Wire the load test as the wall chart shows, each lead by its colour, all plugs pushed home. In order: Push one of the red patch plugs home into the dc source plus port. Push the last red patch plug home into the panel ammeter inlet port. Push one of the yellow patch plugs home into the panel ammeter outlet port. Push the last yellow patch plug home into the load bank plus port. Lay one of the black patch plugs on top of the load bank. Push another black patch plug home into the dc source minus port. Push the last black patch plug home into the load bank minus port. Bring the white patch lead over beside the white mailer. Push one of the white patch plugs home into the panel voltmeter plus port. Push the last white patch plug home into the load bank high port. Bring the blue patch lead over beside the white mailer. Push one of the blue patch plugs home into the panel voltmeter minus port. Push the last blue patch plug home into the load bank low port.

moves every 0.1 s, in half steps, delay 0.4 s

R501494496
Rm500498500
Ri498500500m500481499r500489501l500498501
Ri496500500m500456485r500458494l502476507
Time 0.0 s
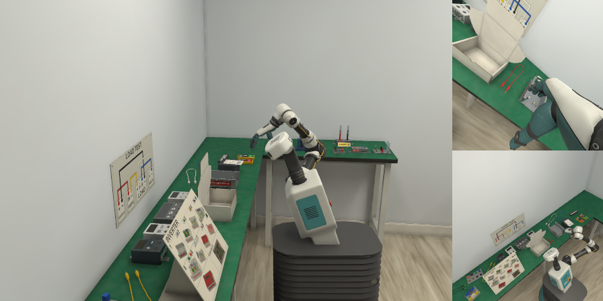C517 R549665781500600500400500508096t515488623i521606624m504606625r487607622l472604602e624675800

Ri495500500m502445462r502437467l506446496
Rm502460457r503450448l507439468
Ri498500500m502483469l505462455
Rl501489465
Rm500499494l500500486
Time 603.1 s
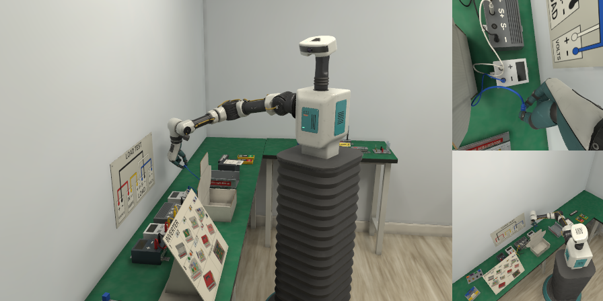C517 R444682767546579540433561457000t517537625i516558626m507545563r490543556l478542551e510613792

hold
R506496502
hold
R504496501
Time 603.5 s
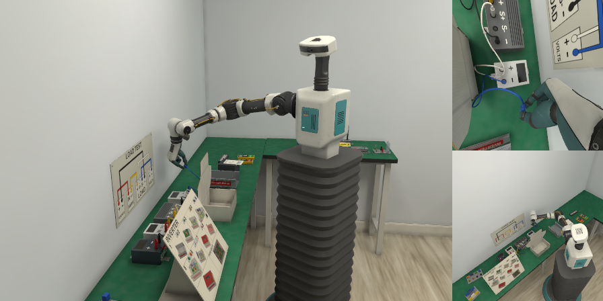C517 R444682767546580539433560456000t516537625i516558627m507545563r490543557l478542551e510613792

Rt499511496
hold
hold
hold
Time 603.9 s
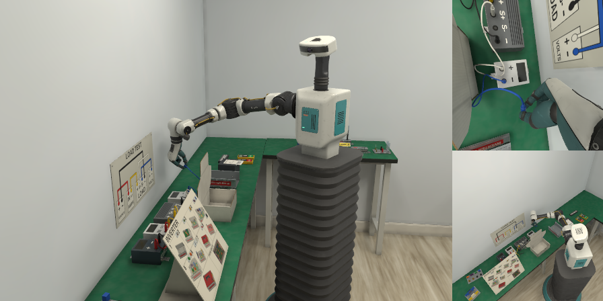C517 R444682768546580539433560457000t516537625i516558627m507545563r490543557l478542551e510612792

B500499508
B500497523
B500494541
B500492553
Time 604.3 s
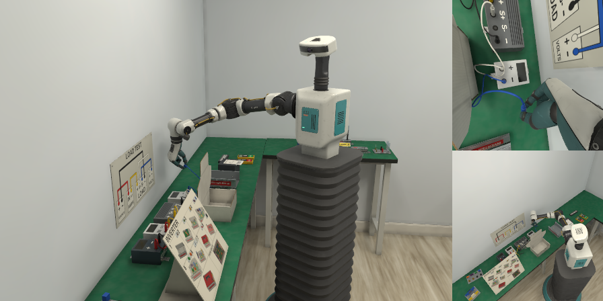C517 R444682768546580539433560457000t515537625i516558627m507545563r490543557l478542551e510612792

B500491560
B500491559
B500492551
B500495536
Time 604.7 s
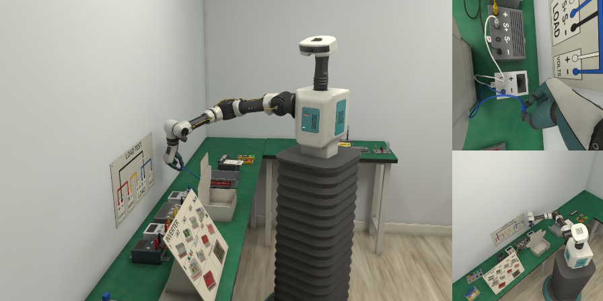C517 R439682755542580543437560451000t514537625i516558627m507545563r490543557l478542551e504612787

B500498517
hold
hold
hold
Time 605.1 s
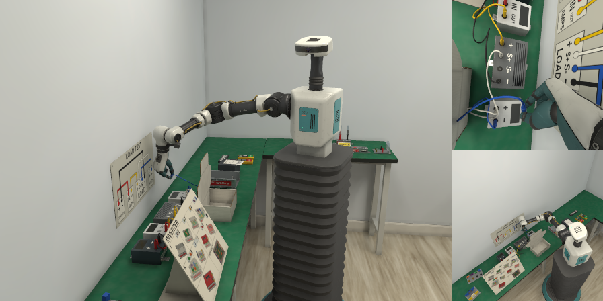C517 R430683729535579549446560441000t514537625i516558627m507545563r490543557l478542551e489612770

hold
R502498501
hold
hold
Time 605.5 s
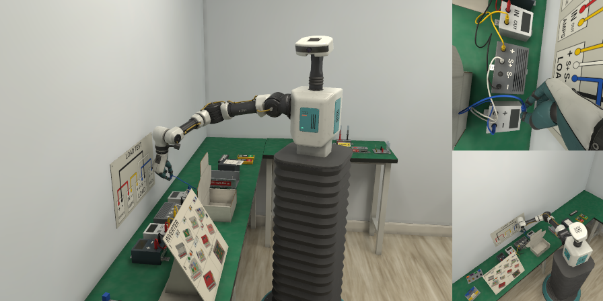C517 R431682726534580550447560441000t514537625i516558627m507545563r490543557l478542551e487612767

hold
hold
R505514486490500500500
R506532472477498500500
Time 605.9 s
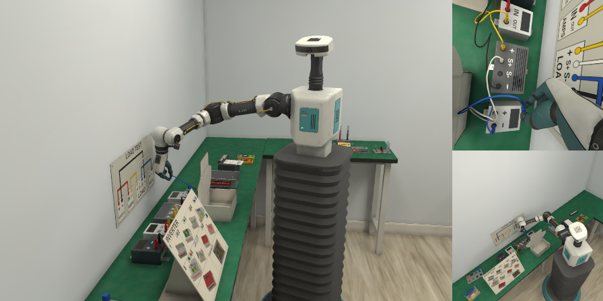C517 R430683727534580550447560440000t514537625i516558627m507545563r490543557l478542551e487612767

R506544462467498500500
R505542461463500502500t502511497i502487496
R506540462460500502500t502510497i502488496
R504532468462500504500t502512496i502486495r500500499
R507528475462502501500t502514496i501485495
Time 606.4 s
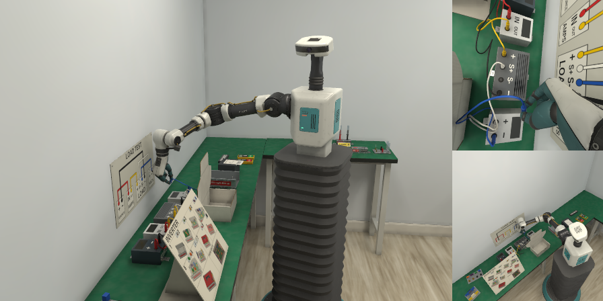C517 R431686724534583544447556436000t514537625i516558627m507545563r490543557l478542551e488614767

R509524482461504498500t503516495i502484494
R513520490462506496500t503515495i502486495
R515514494462506494500t502511497i502489497
R519508502463504492500
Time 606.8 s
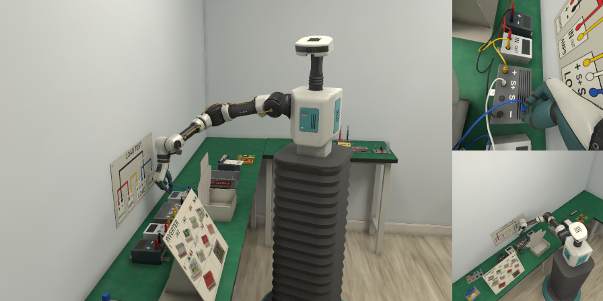C517 R431695715533592521447537423000t514536625i517557627m507545563r490543556l478542551e488615769

R522504504464504488500i501489496
R524498505467504487500
R523494503470502490500
R517494501482500494500
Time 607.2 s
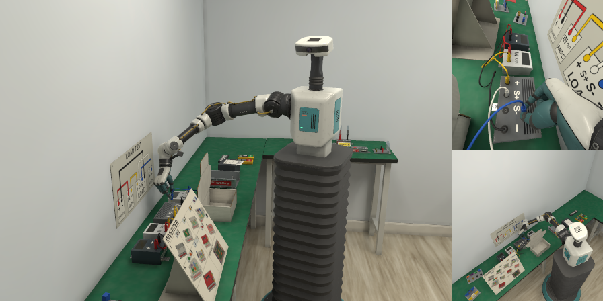C517 R433701711537593492445515418000t514536625i516558627m507545563r490543556l478542551e489614770

hold
hold
hold
hold
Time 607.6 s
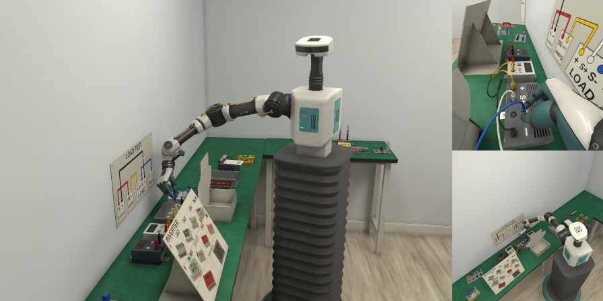C517 R436701712542586473444502417000t514536625i516557626m507545563r490543556l478542551e490616771

hold
R503494500
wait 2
R512498491498500499500
R518504486498500496500
R522508484496500495500
R521510483496500495500
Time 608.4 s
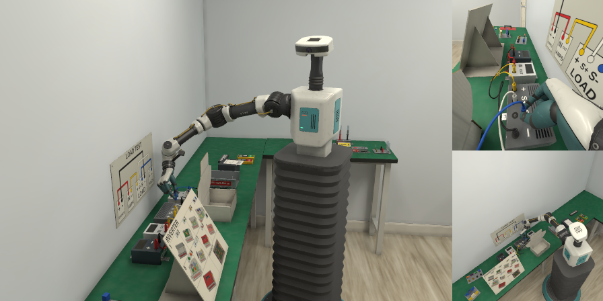C517 R437701712544585471444500417000t514536625i516557626m507545563r490543556l478542551e490617771

R518514486498500496500
R513514490
R509508495498500499500
hold
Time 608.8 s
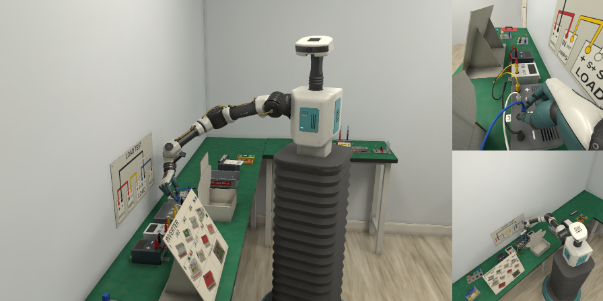C517 R440703709546583469444500417000t514536625i516557626m507545563r490543556l478542551e491619771

hold
R503496500
hold
R503498500t502513496
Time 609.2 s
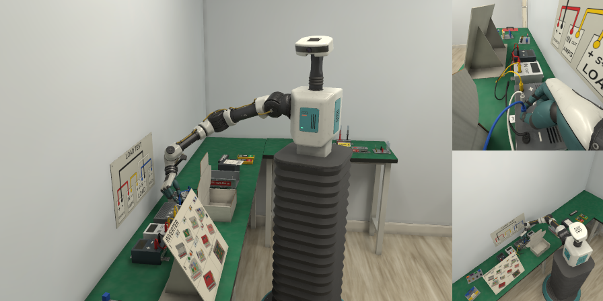C517 R442706707548582468444500417000t514536625i516557626m507545563r490543556l478542551e492623771

R502498501
R502500501
R502500501
R503502500
hold
R504500498
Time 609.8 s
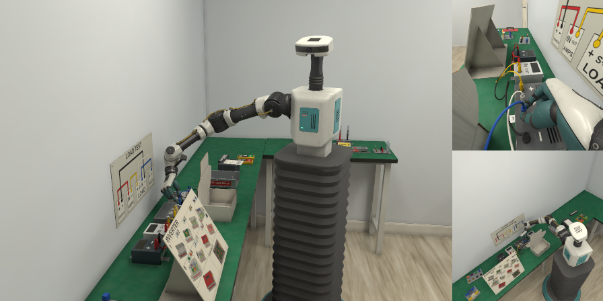C517 R442706708548582468444500417000t514536625i516557626m507545563r490543556l478542551e492624771

R504500498
R503502500
R503502500
R503502500
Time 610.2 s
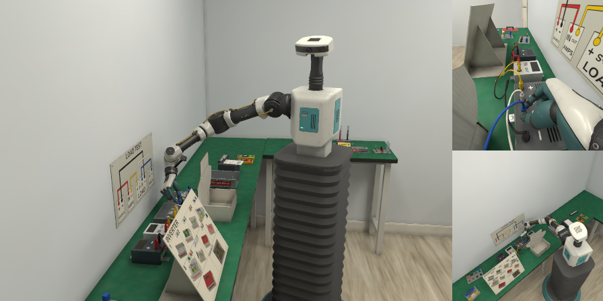C517 R442707708548582468444500417000t514536625i516557626m507545563r490543556l478542551e493625771

R503502500
R503502500
R503496500t502514495i502487496
Rt502516494i502486495
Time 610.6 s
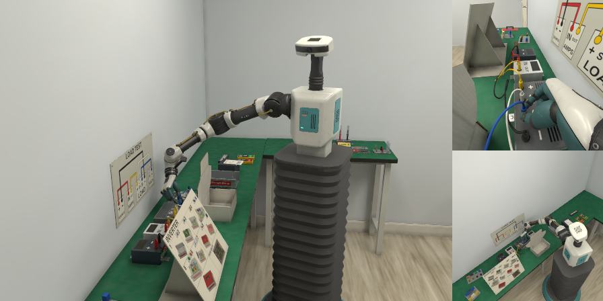C517 R442708708548582468444500417000t514536625i516557626m507545563r490543556l478542551e493627770

hold
Ri503485495
Rt503515495
hold
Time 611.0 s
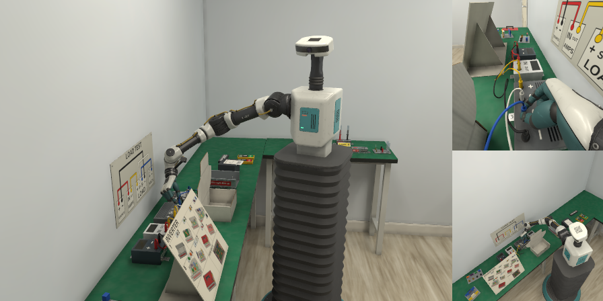C517 R442709708548582468444500417000t514536625i516557626m507545563r490543556l478542551e493627770

Rt503514496
R504496498t502511497i500489496
R504498498503500500500
R504500498
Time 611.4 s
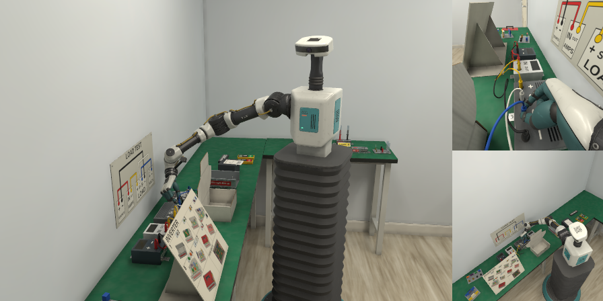C517 R442709708548582468444500417000t514537625i516558626m507545563r490543556l478542551e493627770

R504502498t503512496
R503504500t503514495i502487496
R503506500t503516495i503486495
Rt502518494i503483494
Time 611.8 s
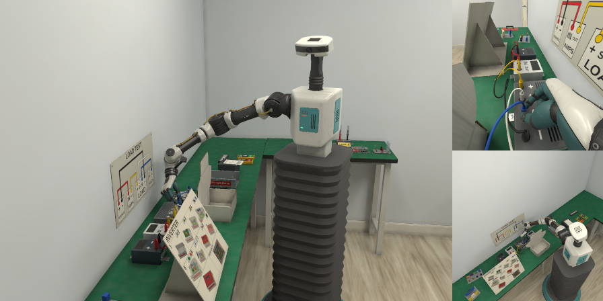C517 R442709708548582469444501417000t514536625i516557626m507545563r490543556l478542551e493627770

Rt502519493i503481493
Rt503521492i503480492
Rt503522492i503479492
Ri502479491
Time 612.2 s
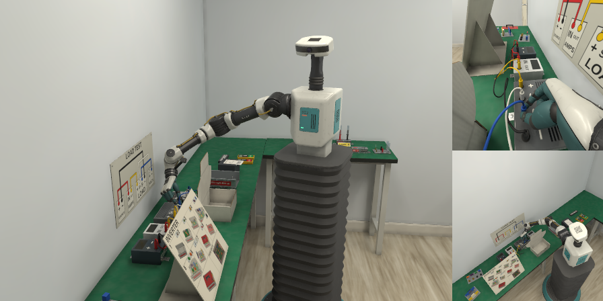C517 R442710708548582469444501417000t514537625i516558626m507545563r490543556l478542551e494629769

Rt503521492
hold
hold
R504500498
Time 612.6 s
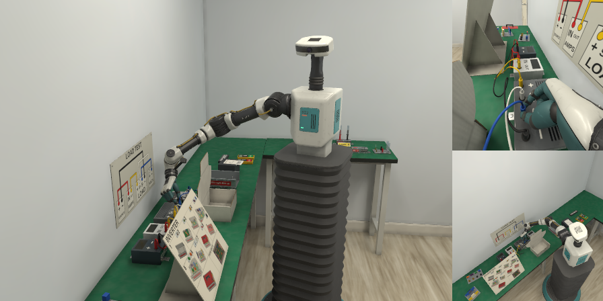C517 R442710708548582469444501417000t514537625i519557627m507545563r490543556l478542551e494629769

R504504498
R504506498501500498500
R503506500
hold
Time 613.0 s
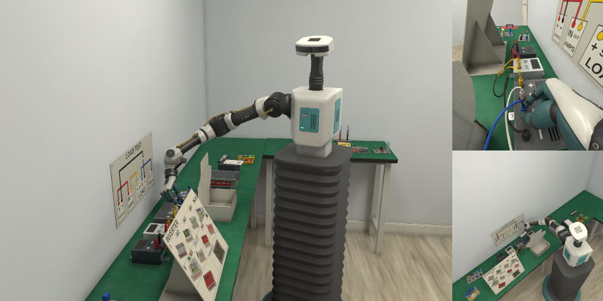C517 R442710708548582469444501417000t514537625i517557626m507545563r490543556l478542551e494629769

hold
hold
R504506498
R504508498
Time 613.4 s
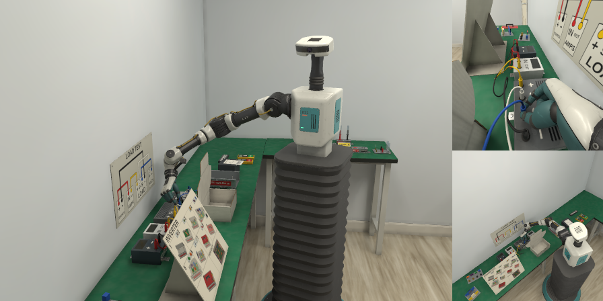C517 R442710708549582469444502417000t514537625i517557626m507545563r490543556l478542551e494630768

R504508498
R504506498
hold
R506504499t504521492
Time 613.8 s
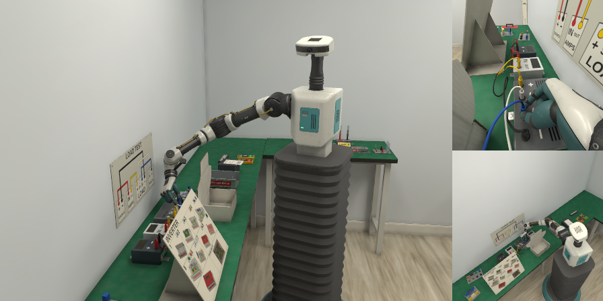C517 R442711708549582469444502417000t515537625i517557626m507545563r490543556l478542551e494631768

hold
hold
R504498498
R504494498t502516494i501484494
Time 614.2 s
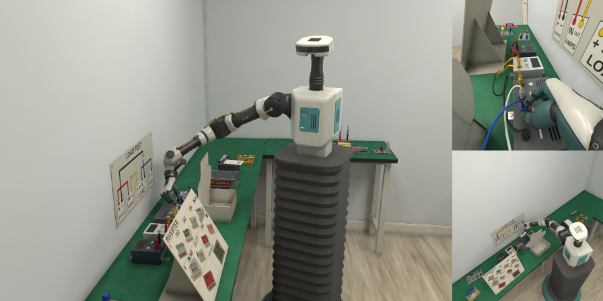C517 R442711708549582469444502417000t515537625i517557626m507545563r490543556l478542551e494631768

Rt501505498i500494498
Rt501499500i501501500
Rt501497500i501503500
Rt501496500i500505500
Rt501493500i499507499m500499505r500498503l500499504
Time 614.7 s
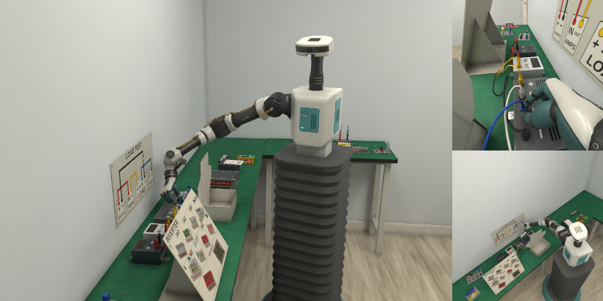C517 R442711708549582469444502417000t514537625i517557626m507545563r490543556l478542551e494631768

Rt500495500i498504499m500500506r500498506l500499503
Rt500498500m500500506r500499504l501498506
Ri499499500m500500503r500500502l500500503
Rm500500502r500500502l500500503
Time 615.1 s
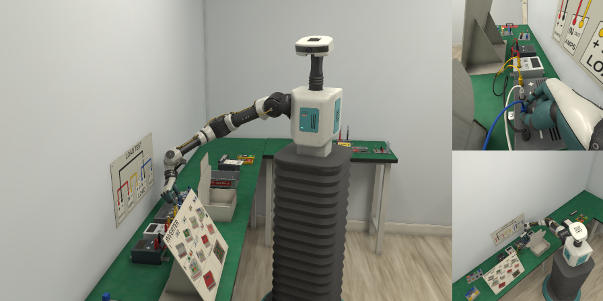C517 R442711708549582469444502417004t515534625i517560626m507545563r490543556l478542551e494631768

Rm500500502l500500502
Rr500500502
Rm500500502r500500502
Rr500500502l501500501
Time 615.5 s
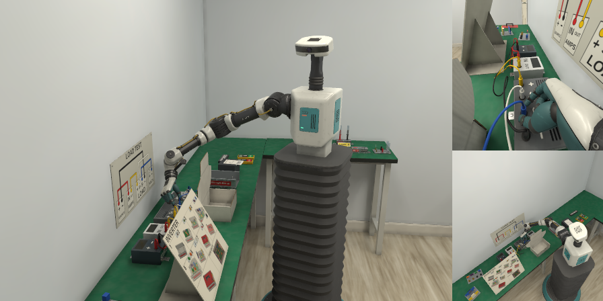C517 R442711708549582469444502417010t515529625i516564625m507544570r490541561l478540556e494631768

R498488503m499500502r500500502
R488478509l500499501
R482466514r500499501
R486454512m500499501
R490444510
R495438506
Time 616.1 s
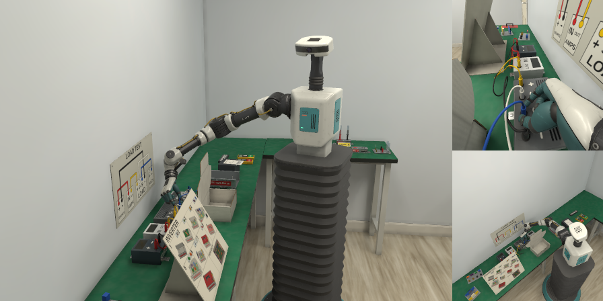C517 R441711708549582469444502417009t515530625i516564626m506544573r490541565l479540559e494630768

R503438492499500502500
R510440475495498504500
R515444454492496504500
R519444439488496506500
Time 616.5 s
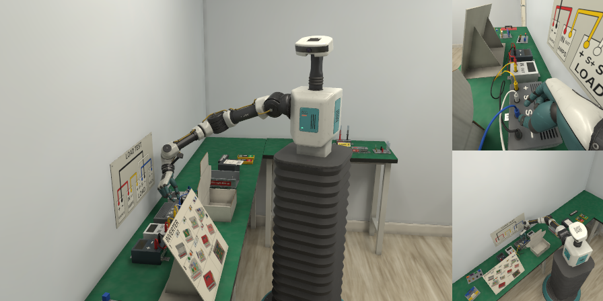C517 R438703710548582469444502417009t515530625i516564626m506543574r490540566l478539560e491623770

R522442429484494508500t500499500i500501500
R521438423480492510500
R522430416475490509500t500490500i500510500
R524426413471488511500i499510500
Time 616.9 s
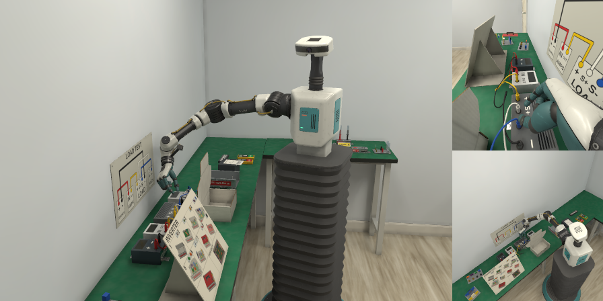C517 R438692706547582468445498416009t515530625i516564626m506543574r490540566l478539560e488609770

R527422412470488512500t500491500i499509500
R527422415469488514500t500488500i500512500
R527418415469488514500t500492500i500508500
R529418416466490514500t500485500i500515500
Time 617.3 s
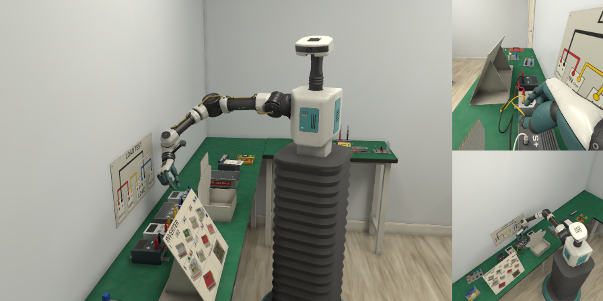C517 R441682692545581461450486415010t515529625i516564626m506543574r490540566l478539560e485602767

R530416422466490514500t500494500i500505500
R530414425466490514500t500485499i500514499
R531414428468492516500t500491499i500508499
R532410429466492514500t500483498i500516498
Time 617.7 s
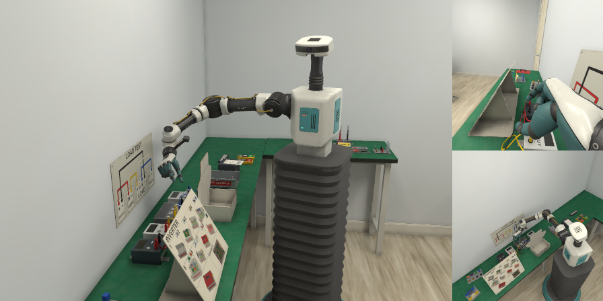C517 R446664672541574447461462416034t515513625i515581626m506543574r490540566l478539560e486605767

R534408433466494514500
R534408436467494517500
R533418444471496515500
R528430454473496512500
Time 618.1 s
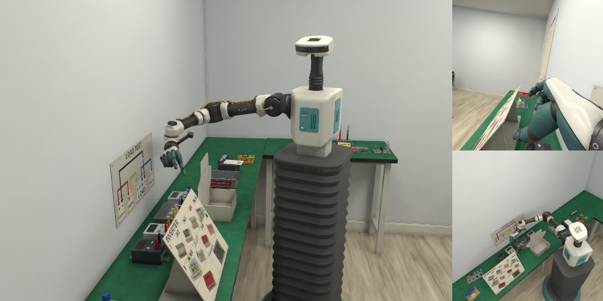C517 R452647655538564434472440425055t515499624i515595625m506543574r490540566l478539560e486612765

R519452469482498507500
R509474485
hold
R502498501499500502500
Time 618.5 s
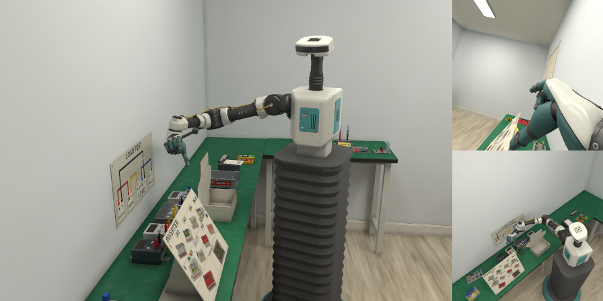C517 R457630644535554423482424438072t515487623i515605624m506543574r490540566l478539560e486620760

hold
hold
hold
hold
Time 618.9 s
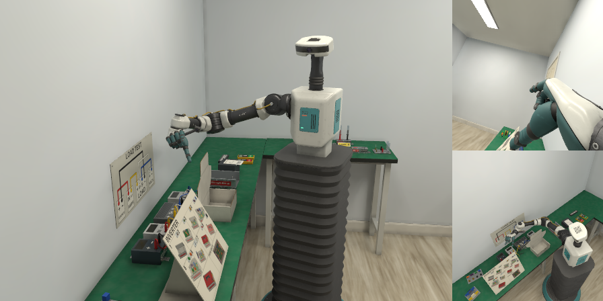C517 R460622638534547419486417446072t515487623i515605624m506543574r490540566l478539560e486623757

hold
hold
hold
hold
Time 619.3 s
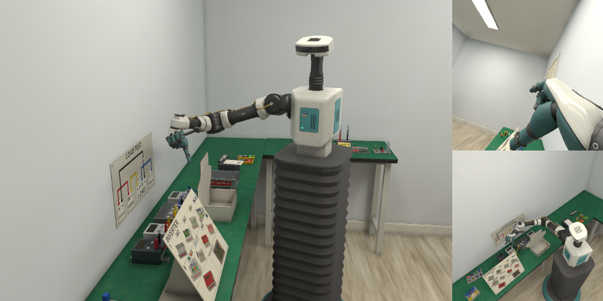C517 R460622638534547418486417447072t515487623i515605624m506543574r490540566l478539560e486623757

hold
R504496498
hold
hold
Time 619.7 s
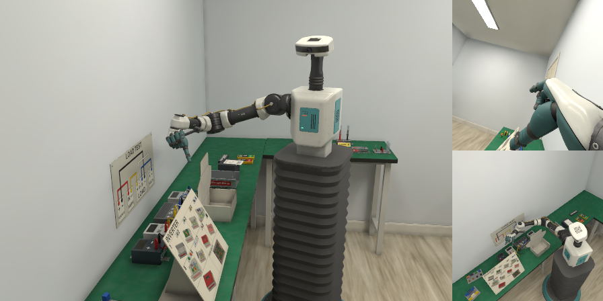C517 R460622638534547418486417447072t515487623i515605624m506543574r490540566l478539560e486623757

done
